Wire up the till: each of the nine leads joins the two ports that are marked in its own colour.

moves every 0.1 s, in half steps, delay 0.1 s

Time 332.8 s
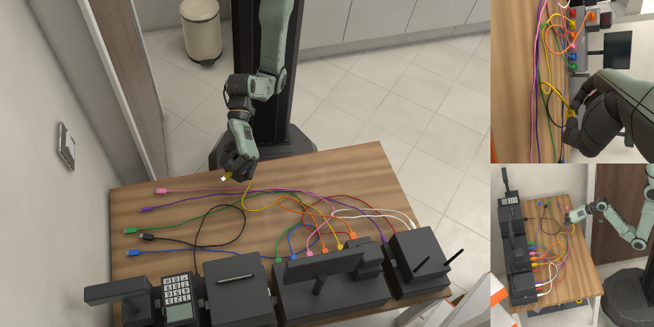C557 R485755404447567448564491423003t522540628i526571631m508554575r487552567e519770517

R600482490500470498500
R602484488500468498500
R602484488500468498500
R602484488500468498500
R602486486500468498500
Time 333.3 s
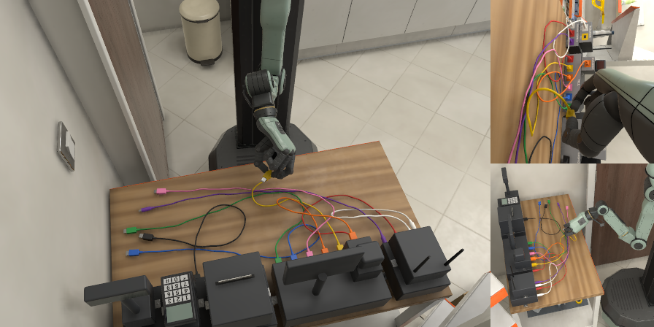C557 R514751401464568436582491444003t522540628i526571631m508554575r487552567e518770514

R602488486500470498500
R601488484500470498500
R601490484500468498500
R601492482500468498500
R601494480500470498500
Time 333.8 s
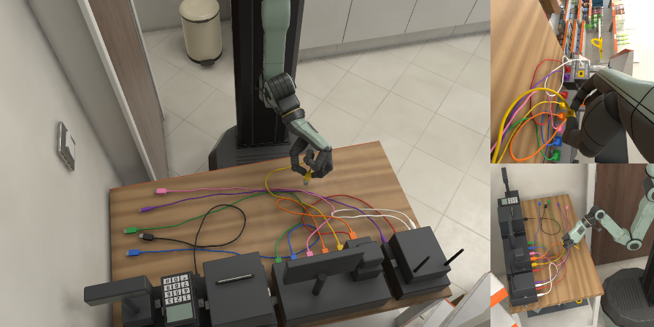C557 R542747397483568428595491469003t522540628i526571631m508554575r487552567e520769504

R603496478500470498500
R601498476500470498500
R599500472500470498500
R597504466500470498500
R594510458500472498500
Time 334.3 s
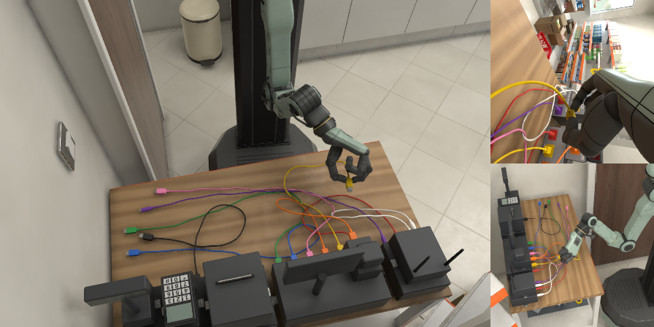C557 R570747391503568427599491495003t522540628i526571631m508554575r487552567e525766491

R588516447500474498500
R578520437500476498500
R557520428500482496500
R539518426498490496500
R524514435498494498500
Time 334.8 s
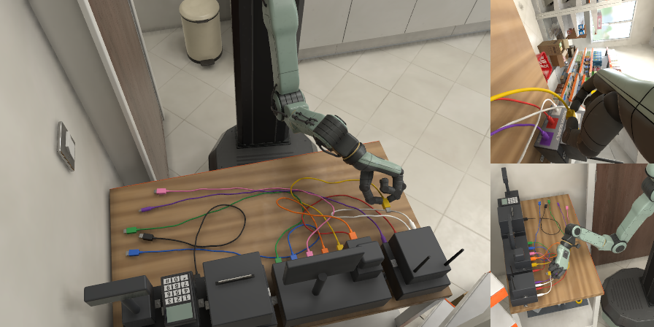C557 R592751376519568430598490517003t522540628i526571631m508554575r487552567e532760476

R514510451
R505504472
R502500490
hold
hold
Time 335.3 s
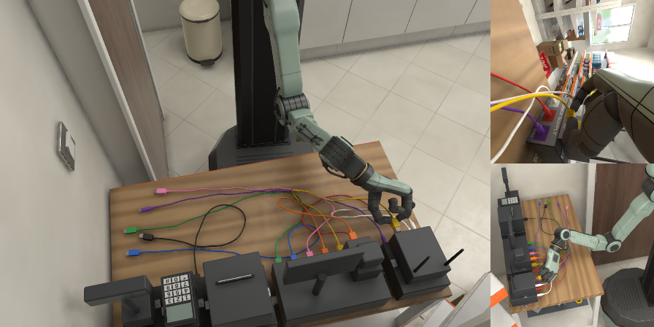C557 R595754365521568430597489520003t522540628i526571631m508554575r487552567e533756468

hold
hold
hold
hold
hold
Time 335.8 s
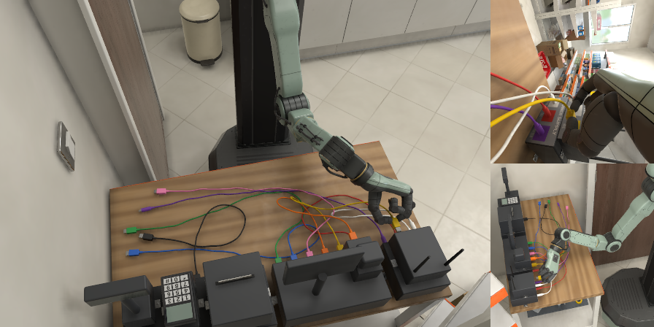C557 R595754365522567429597489520003t522540628i526571631m508554575r487552567e533756468

hold
hold
hold
hold
hold
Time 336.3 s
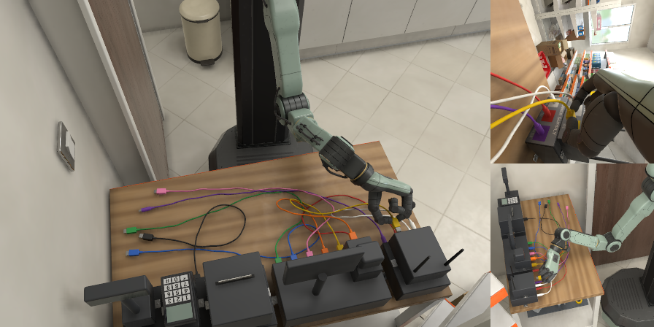C557 R595754365522567429597489520003t522540628i526571631m508554575r487552567e533756468

hold
R500500498502502498500
R502502496
R502502494500502498500
R502500494500502498500
R502500494
R502500492
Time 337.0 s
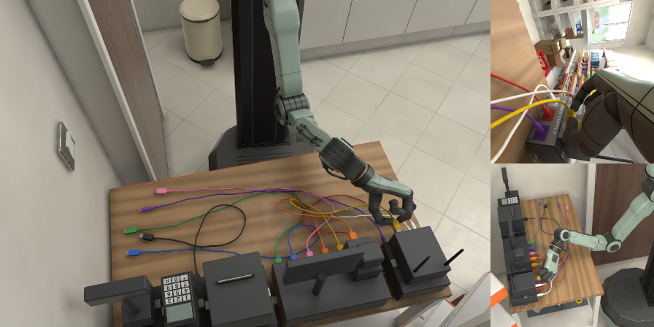C557 R596754363522568430598488518003t522540628i526571631m508554575r487552567e533755468

R502500492
R502500492
R502500492
R502500492
hold
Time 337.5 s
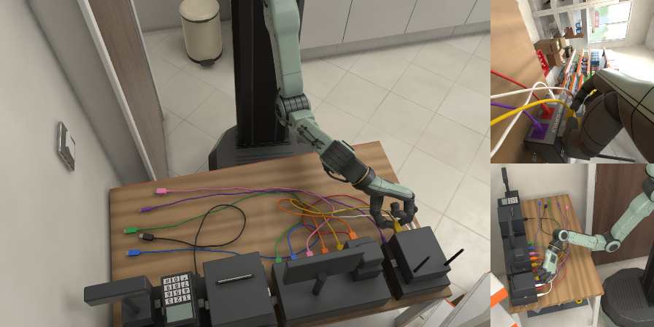C557 R596754361522568430598487518003t522540628i526571631m508554575r487552567e534754466

hold
hold
Rt503518491i502482489r500499501
R500500496t504525486i504475484m500500501
R500500494t505526485i504474483
R500502492i504474482
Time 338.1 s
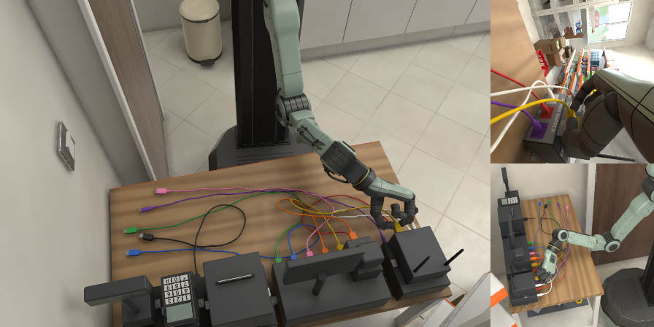C557 R596754361522568430598487518003t521540628i525571631m508554576r487551568e534754466

R500500488t505527484
R501500484
R501502480
R501502480
R501502480
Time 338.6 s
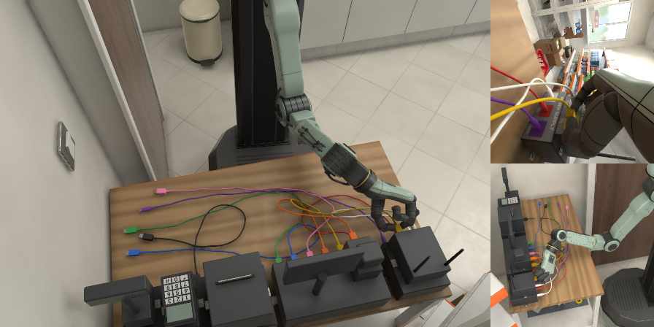C557 R597754359522568430598487518003t522541628i525571631m508554576r487551568e534753464

hold
R501502484500502500500
hold
hold
R500500492t501514493i502485492
R500500500t499500500i500499500
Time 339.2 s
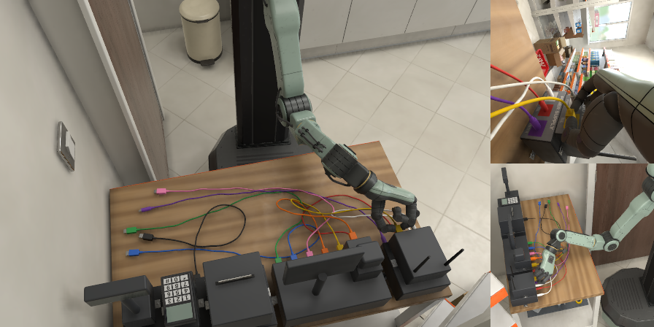C557 R597754359522568430598487518003t523540628i525571631m508554576r487551568e534753464

Rt500499500i500501500
hold
Rt500499500i500501500
Rt500499500i500501500
R500500500t500498500i500502500
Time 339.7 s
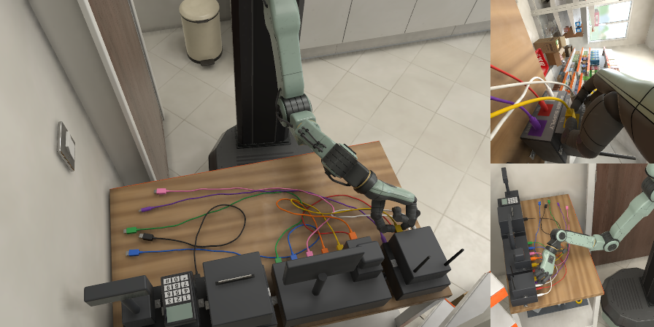C557 R597754359521568430598487517006t522539628i525573632m508554576r487551568e534753464

Rt500498500
hold
R498498504i499502499m500499506r500498505
R491490522m500498509r500499506
R478482541500502500500m500498509r500499506
R454480552500510500500m500500507r500499506
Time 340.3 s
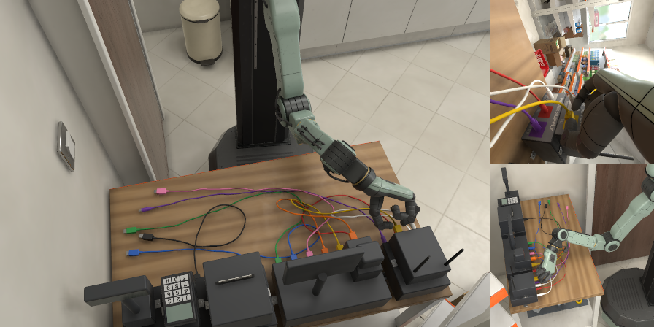C557 R595752362521568430598487517008t522537628i524576631m508552584r487550573e534754465

R432484555500516500500r500499506
R420490551500520502500r500499504
R414494543500524502500m500500501
R407496538502526500500m500500501
R405496536502528500500
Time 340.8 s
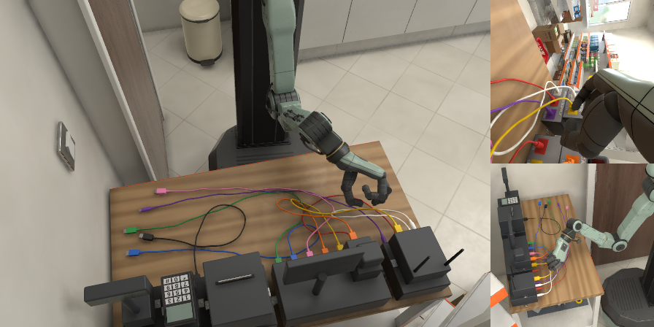C557 R575749376509568427599488500009t522536628i524576631m508552589r487548579e527762479

R405498532500530502500
R405500528500532502500
R403500526500532502500
R403500524500534502500
R403500522500536502500
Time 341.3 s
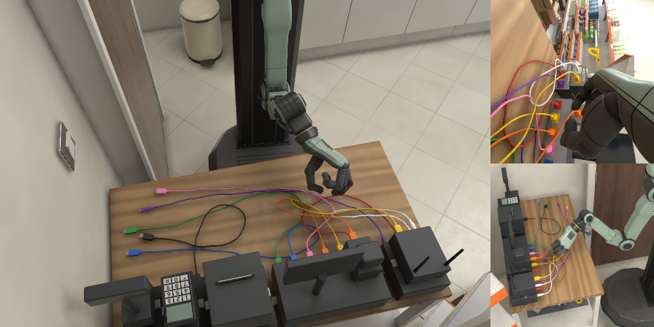C557 R548748384488568427595488473009t522536628i524576631m508552589r487548579e521767493

R403502522502536504500
R403502520502536504500
R403502518500536502500
R401504518500536502500
R401504518500538502500
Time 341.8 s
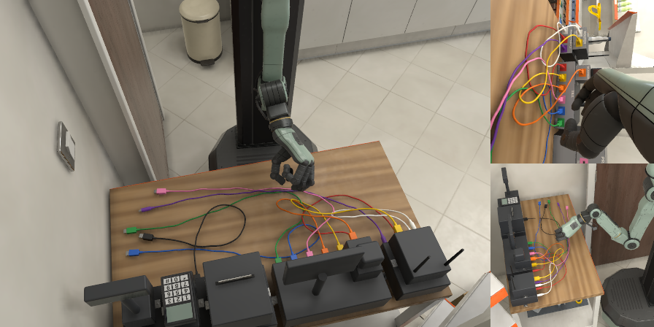C557 R521749390465568436582489443009t522536628i524576631m508552589r487548579e518769503

R403504516500538502500
R402504514502536502500
R400506514502536502500
R398506514500536504500
R400508514500536504500
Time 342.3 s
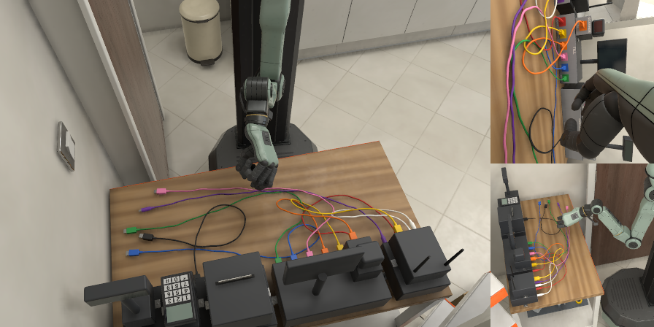C557 R493750396445569452559490420009t522536628i524576631m508552589r487548579e517769506

R400508512502536502500
R400510512502534502500
R400512512500532502500
R400512510500530502500
R400514510502530502500
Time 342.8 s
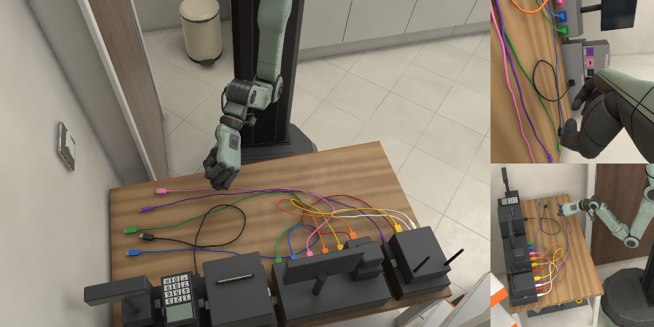C557 R465753400433568471531491405009t522536628i524576631m508552589r487548579e514769505

R400520508502528502500
R404524508500526502500
R412528507500524502500
R428536505500518502500
R452542502500512502500
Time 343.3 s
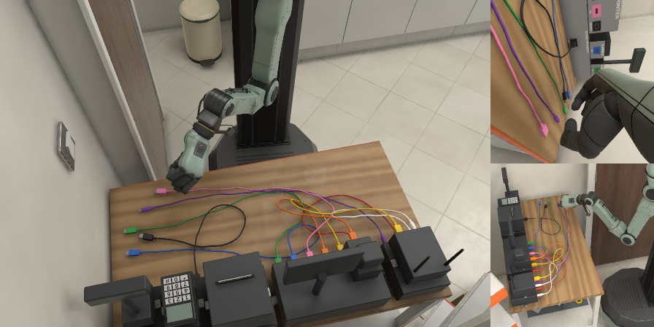C557 R440759403428568488508492401009t522536628i524576631m508552589r487548579e510768502

R476540501500508502500
R490526500
hold
hold
hold
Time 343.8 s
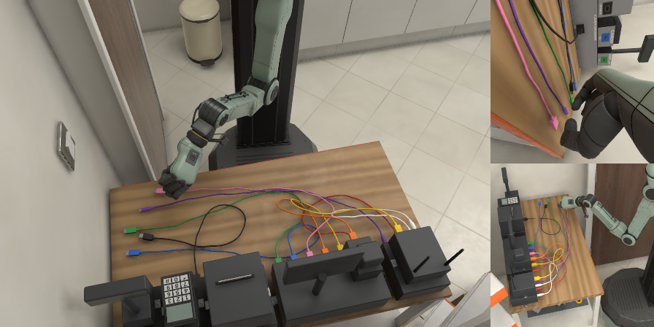C557 R435766404427568492504492400009t522536628i524576631m508552589r487548579e510769503

R488514500
R476528501500502500500
R474538501
R480542499
R488538500
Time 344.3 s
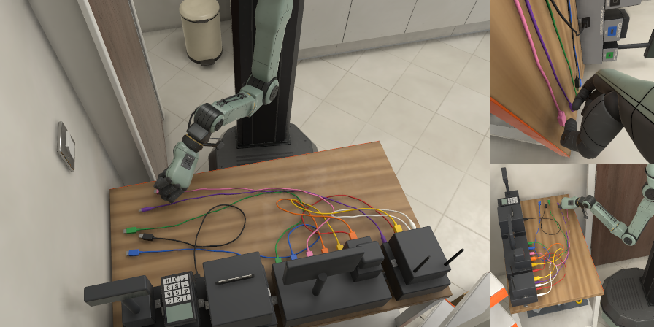C557 R431772404427568493503492400009t522536628i524576631m508552589r487548579e510769504

R496530500
R500516500
Rt501500501
R500508500
Rt502500501i500498500
Rt501504501i500495500
hold
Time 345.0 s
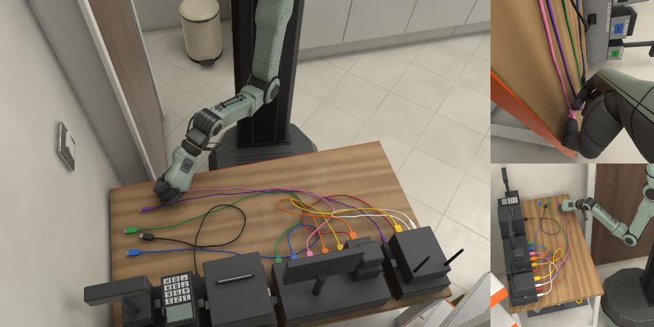C557 R430777404427568492503492400008t521537628i524576631m508552589r487548579e511769505

Ri501495500
Rt501497501i500498500
Rt502502499i501495498m500500499r500500499
Rt502508496i502490495m500500496r500500497
Rt503513494i503486493r500500496
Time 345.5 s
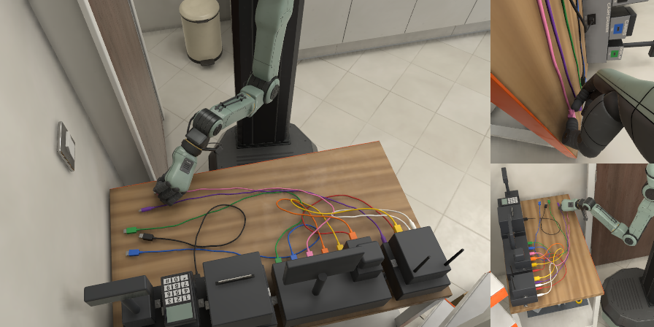C557 R430777403427568492503491400004t521539628i524573631m508552589r487548579e511769505

Ri502488494m500500496
Rt502513495i502486494m500500496r500500497
Rm500500496r500500497
Rm500500496r500500497
Ri503486493m500500496r500501497
